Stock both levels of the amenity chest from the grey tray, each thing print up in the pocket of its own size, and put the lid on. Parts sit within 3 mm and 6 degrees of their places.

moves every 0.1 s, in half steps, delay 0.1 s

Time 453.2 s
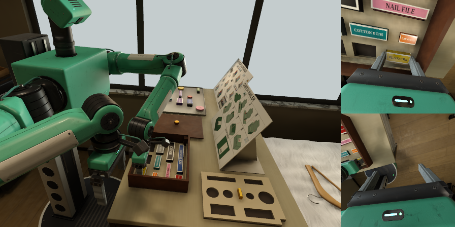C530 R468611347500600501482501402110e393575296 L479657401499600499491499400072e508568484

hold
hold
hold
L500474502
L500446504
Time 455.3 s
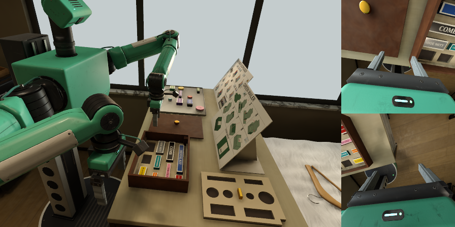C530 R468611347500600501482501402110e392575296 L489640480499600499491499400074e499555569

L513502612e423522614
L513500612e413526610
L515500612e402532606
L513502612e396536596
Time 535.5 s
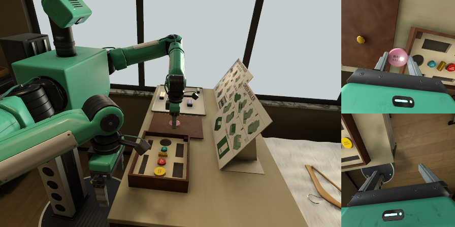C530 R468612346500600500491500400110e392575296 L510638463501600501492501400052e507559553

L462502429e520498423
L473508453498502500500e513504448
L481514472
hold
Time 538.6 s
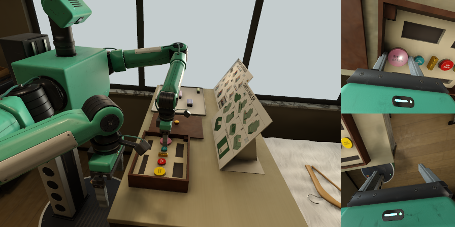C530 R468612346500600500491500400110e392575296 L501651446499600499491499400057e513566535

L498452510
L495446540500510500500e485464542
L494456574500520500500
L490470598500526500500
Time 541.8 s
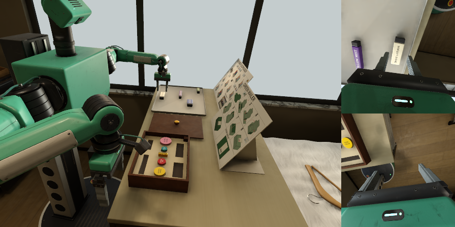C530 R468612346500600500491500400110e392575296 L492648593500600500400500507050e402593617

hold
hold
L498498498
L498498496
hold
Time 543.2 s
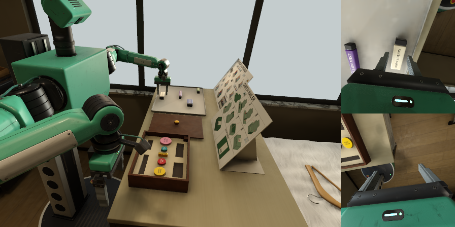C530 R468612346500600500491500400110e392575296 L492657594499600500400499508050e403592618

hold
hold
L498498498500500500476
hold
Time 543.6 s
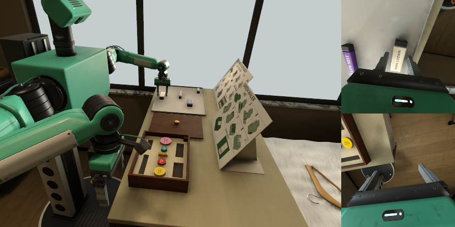C530 R468612346500600500491500400110e392575296 L492657594499600500400499508040e403592618

hold
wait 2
L500500500500500500494
hold
hold
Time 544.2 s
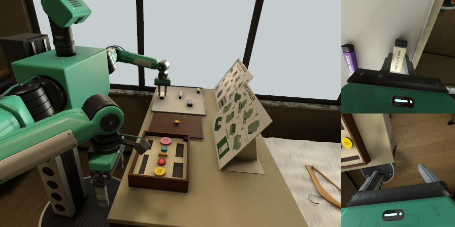C530 R468612346500600500491500400110e392575296 L492657593499600500400499508031e403592618

hold
L498474500
L498450494
L503440462
L508444428e536494505
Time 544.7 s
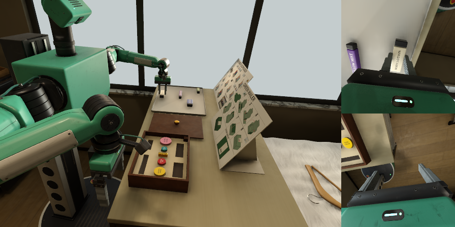C530 R468612346499600500491500400110e392575296 L492651592499600500400499508031e404592618

L514458406e554488507
L516474396e566482506
L515484392
L515488392
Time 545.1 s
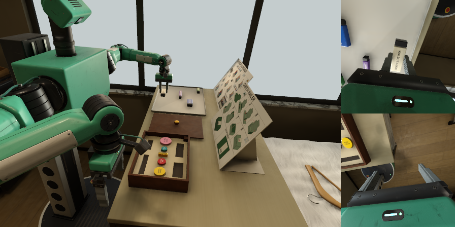C530 R468612346500600500491500400110e392575296 L495643572499600501400499508031e418588619

L515492392
L515492392498502498500
L515492394
L515492394
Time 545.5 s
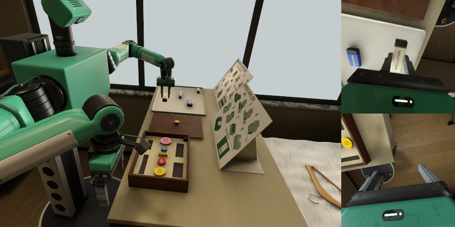C530 R468612346499600500491500400110e392575296 L499642548500600500400500509031e439579616

L515492392
L515492392500500500500e621454447
L517492392e620452435
L517490394e612460429
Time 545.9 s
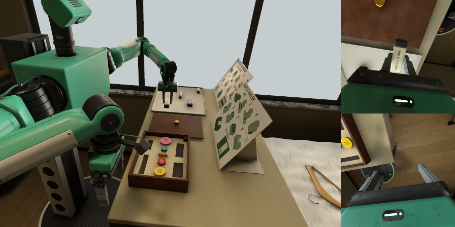C530 R468612346499600500491500400110e392575296 L502641528499600500400499509031e459573609

L515490394e606468419
L515492394e598466416
L515492392
L517492394
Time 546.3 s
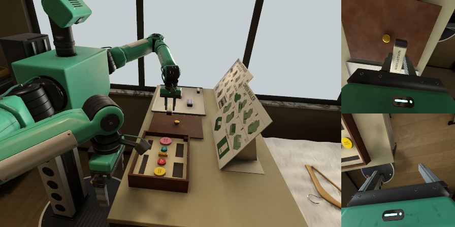C530 R468612346499600500491500400110e392575296 L506640505499600500400499509031e482564592

L515492394500500498500
L515490394
L515492394e560484397
L517492394e552486395
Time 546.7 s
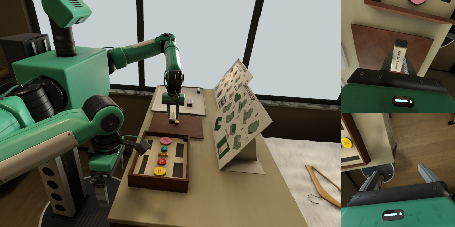C530 R468612346499600500491500400110e392575296 L510638478500600501400500509031e502560565

L517492394e545494393
L515492394e538496395
L515494394
L516496396
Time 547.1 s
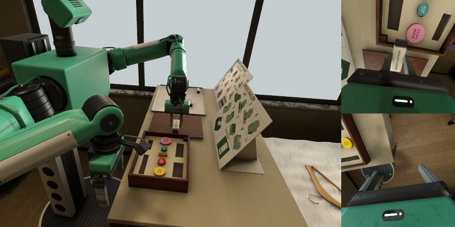C530 R468612346499600500491500400110e392575296 L514637455500600501400500509031e510558542

L514500406
L512504424
L509510450
L505512470
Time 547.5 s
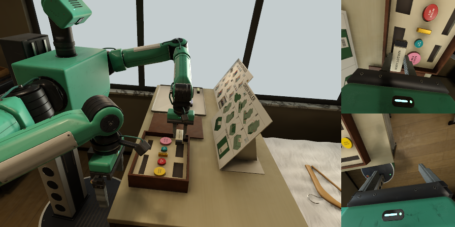C530 R468612346500600500491500400110e392575296 L517638435499600501400499509031e513561525

L502508488
hold
hold
hold
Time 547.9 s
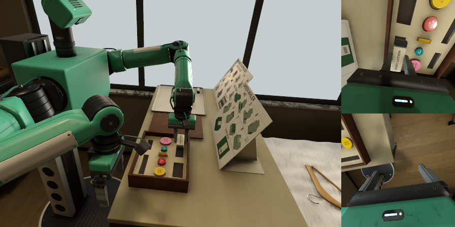C530 R468612346500600500491500400110e392575296 L517640433500600500400500509031e514562523

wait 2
L500498504
hold
L498498504
hold
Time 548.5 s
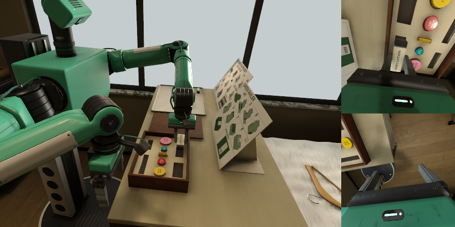C530 R468612346500600500491500400110e392575296 L518640433500600500400500509031e514562524

hold
L498526502
L498550504498500502500
L500548504
L500530504
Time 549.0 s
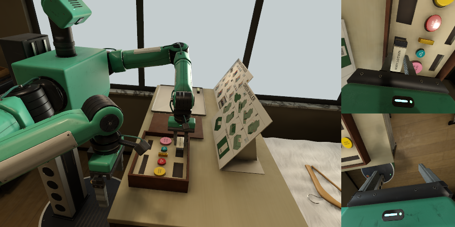C530 R468612346500600501491500400110e392575296 L517647433499600500400499509031e514566524

L498518502
L498512502
L498506502
L498502502
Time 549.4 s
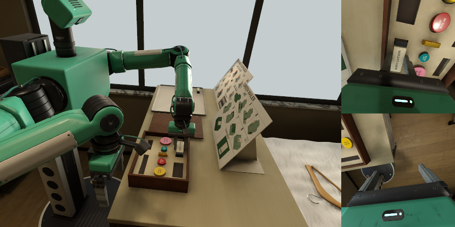C530 R468612346500600500491500400110e392575296 L518651433499600500400499509031e515568523

hold
hold
L498498502500500500510
L498498502500500500505
hold
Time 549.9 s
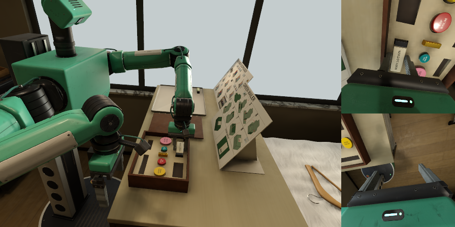C530 R468612346500600500491500400110e392575296 L518651433499600500400499509037e515568523

hold
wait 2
L498474502e498482498
L498450508
L505442540
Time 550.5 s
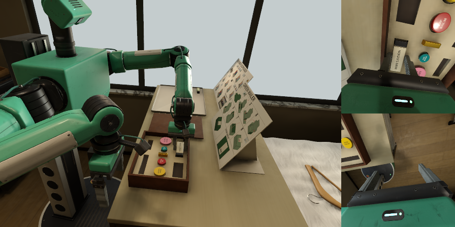C530 R468612346500600500491500400110e392575296 L518649433499600500400499509036e514567523

L510454576
L514470600
L515488608500500500520
L515496610e474496597
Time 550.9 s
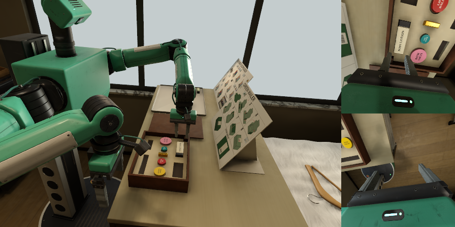C530 R468612346500600501491500400110e392575296 L520640446499600499400499509036e512561537

L515500608e470498593
L515502608e466504591
L517504610e460506593
L517502610
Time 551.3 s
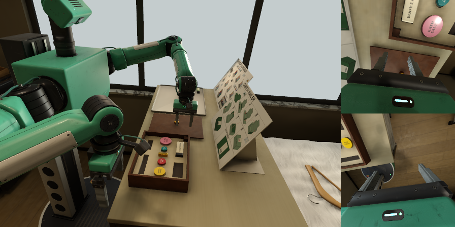C530 R468612346500600501491501400110e392575296 L524640472499600499400499508056e503562564

L517502610
L515502608
L515504608
L517504608e446510567
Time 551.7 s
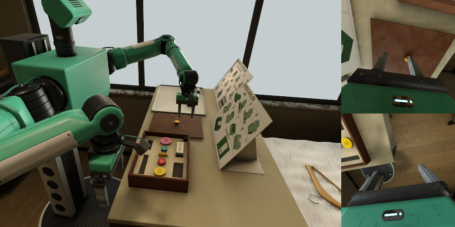C530 R468612346500600501491500400110e392575296 L528641496499600499400499509056e491565582

L517504608
L517502608
L515502608
L515502606
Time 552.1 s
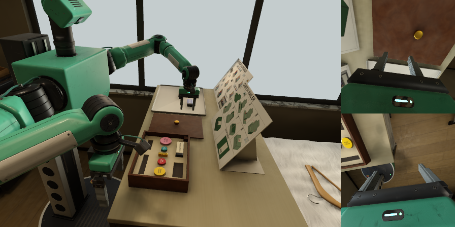C530 R468612346500600501491500400110e392575296 L531642516499600499400499508056e482567593

L517502608e445514543
L517504608e449512537
L517504608e453512531
L515506608500498500500e453512529
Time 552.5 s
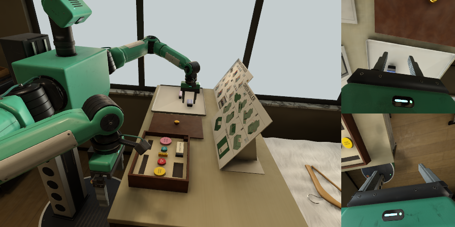C530 R468612346500600500491500400110e392575296 L536643542499600499400499509056e466571605

L514506604
L514510594
L512514578502500498500
L507516554
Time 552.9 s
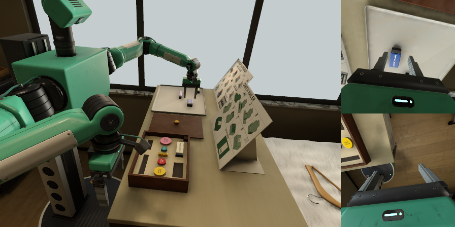C530 R468612346500600500491500400110e392575296 L539645563500600499400500508056e458574609

L503514532
L502508514
hold
hold
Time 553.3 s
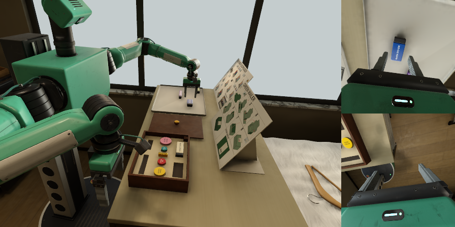C530 R468612346500600500491500400110e392575296 L540648569500600500400500508056e457575610

hold
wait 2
L498498496
hold
hold
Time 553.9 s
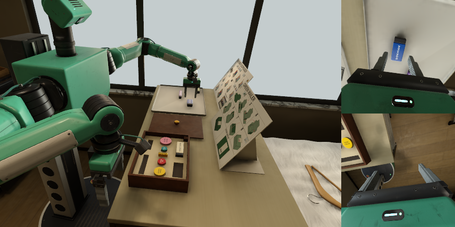C530 R468612346500600500491500400110e392575296 L540648569500600500400500508056e458575610

hold
L498512498
L498526496
L498532496498500502500
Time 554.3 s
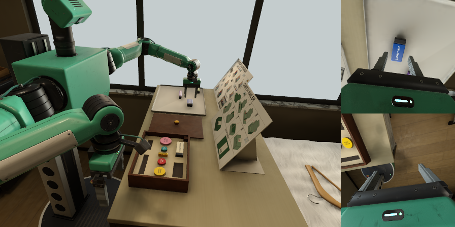C530 R468612346500600500491500400110e392575296 L540649569500600500400500508056e458575609

L500532498
L498530500500500500500
L498526502
L498516500
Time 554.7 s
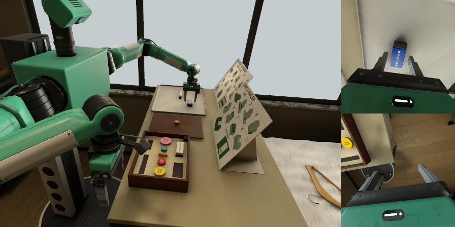C530 R468612346500600500491500400110e392575296 L540656568499600499400499508056e460576609

hold
L498498500
L498496500500500500476
hold
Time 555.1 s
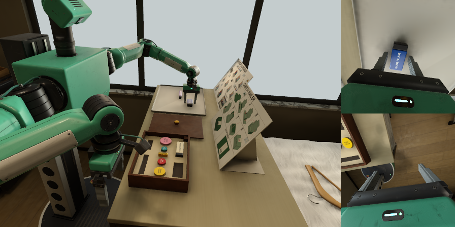C530 R468612346500600500491500400110e392575296 L540658568499600499400499508056e460577609

L498498500
hold
hold
L498500500500500500494
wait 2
L498474500
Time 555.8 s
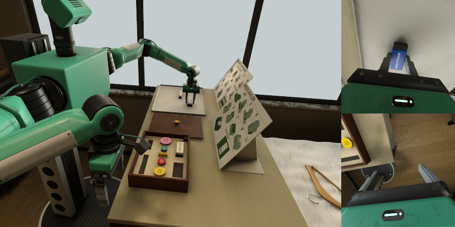C530 R468612346500600500491500400110e392575296 L540658568499600499400499508037e460577609

L498446494e494486502
L493430466e502480498
L486430432e518480490
L484448406e530480483
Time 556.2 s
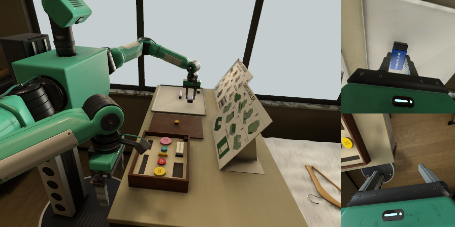C530 R468612346500600500491500400110e392575296 L539646561500600499400500508037e460573608

L483468392
L481482388500500500500
L481488388
L481492388e559482459
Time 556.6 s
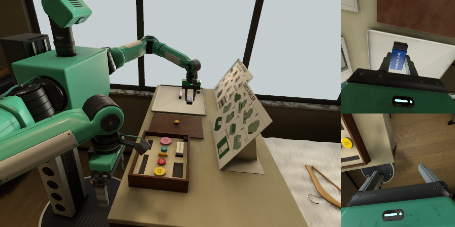C530 R468612346499600500491500400110e392575296 L536641538499600500400499508037e470570602

L481494386e563476450
L481494386
L481494388
L481492388
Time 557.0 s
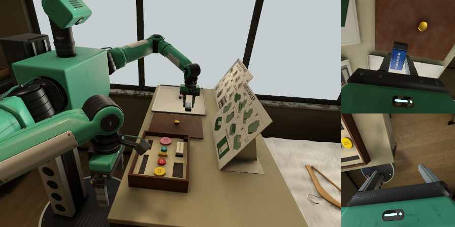C530 R468612346499600500491500400110e392575296 L532640513499600500400499508037e483566591

L479494388500502498500
L481492388e562480422
L481492388e560482417
L483494388e556484413
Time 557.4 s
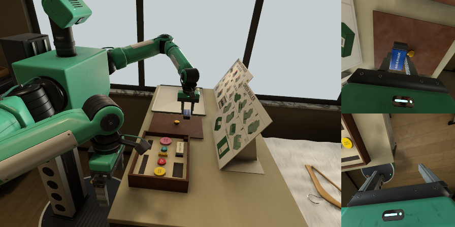C530 R468612346500600500491500400110e392575296 L529639492500600500400500508037e494563579

L481496388
L481492388
L481492388
L481494388e538496395
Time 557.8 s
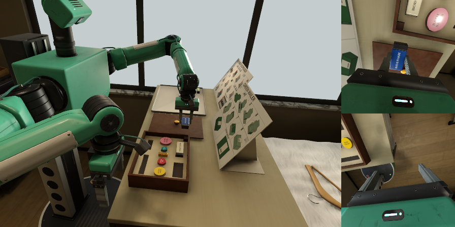C530 R468612346499600500491500400110e392575296 L525638468500600500400500508037e505561559

L481494388e530492397
L481494390
L481492390
L481492388
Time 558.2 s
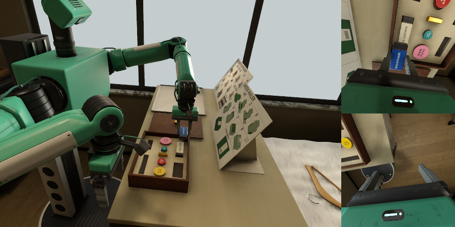C530 R468612346500600500491500400110e392575296 L521637440499600500400499508037e513560531

L481494388
L483496390
L483498392e493506392
L484502404498500498500
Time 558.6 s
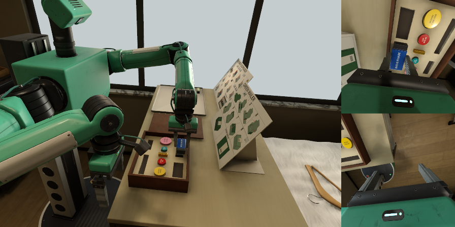C530 R468612346500600500491500400110e392575296 L517637416499600500400499508037e513561507

L486506420
L491512444
L493514468
L496508488
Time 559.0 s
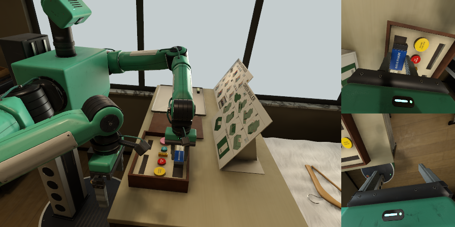C530 R468612346500600500491500400110e392575296 L515639402500600500400500508037e511564494

hold
hold
hold
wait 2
L498498504
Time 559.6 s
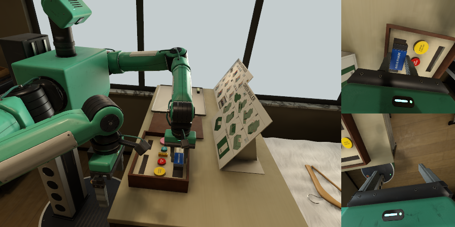C530 R468612346500600500491500400110e392575296 L515640402500600499400500508037e511564494

L498498506
hold
hold
hold
L500524502500502502500
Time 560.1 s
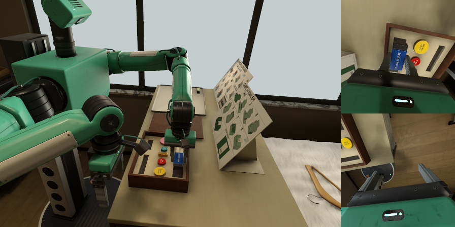C530 R468612346500600500491500400110e392575296 L515640402500600499400500508037e511564494

L500548500498502502500
L500548502498500502500
L500530502
L498518502
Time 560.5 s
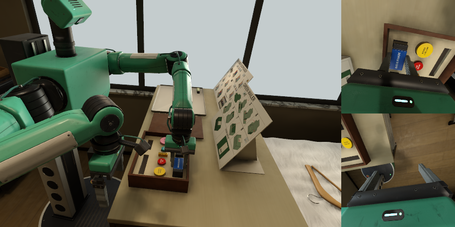C530 R468612346499600500491500400110e392575296 L515648402498600499400498509037e511570494

L498512502
L498506502
hold
hold
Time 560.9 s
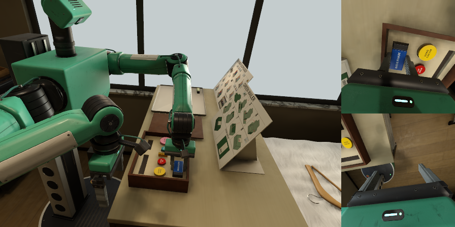C530 R468612346500600500491500400110e392575296 L515651402498600499400499509037e512571493

hold
L498498502500500500510
L498498502500500500504
hold
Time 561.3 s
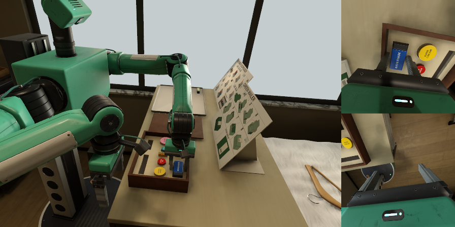C530 R468612346500600500491500400110e392575296 L515651402498600499400498509047e512571493

hold
hold
hold
L498472502
L498448510
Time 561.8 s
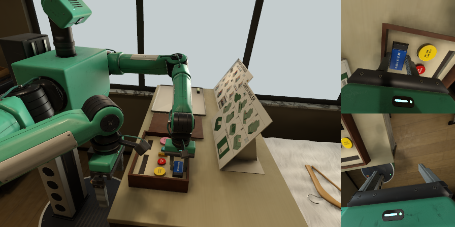C530 R468612346499600500491500400110e392575296 L515649402498600499400498509041e511570494

L501444544
L502456582
L504472604
L505486612500500500497e506478600
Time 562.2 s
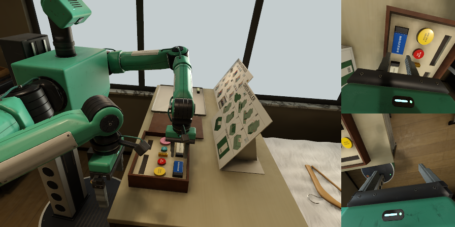C530 R468612346500600501491500400110e392575296 L516640416499600498400499509041e513563509

L503496612
L503500612
L503502614
L505502614
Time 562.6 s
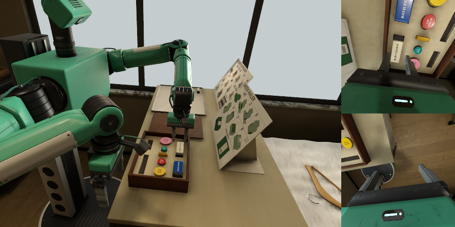C530 R468612346500600501491501400110e392575296 L517640440499600498400499509038e513561531

L505502614
L503502612e474498597
L503502612e468498597
L503502612e462504597
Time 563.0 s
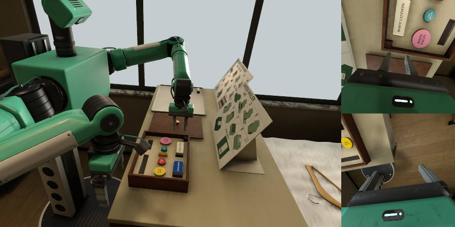C530 R468612346500600501491501400110e392575296 L518640464499600498400499509038e507561554

L505502612e456508595
L505502612502498500500e450508595
L503502612e444510593
L503502612e440514587
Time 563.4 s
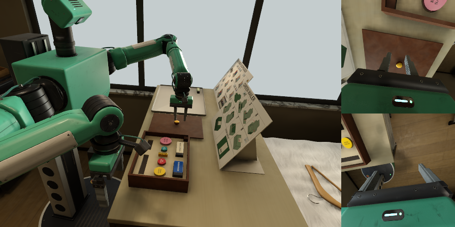C530 R468612346500600501491501400110e392575296 L519641488499600499400499508038e496562576

L503502612e434514586
L505502612e430516582
L503502612e428520574
L505502610e428520566
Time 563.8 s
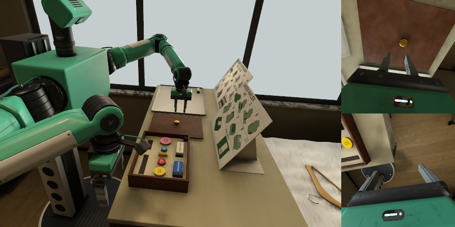C530 R468612346500600500491500400110e392575296 L520642511499600499400499508038e480566594

L505502610e425522560
L505502610e423522556
L503502610e423522550
L503500610
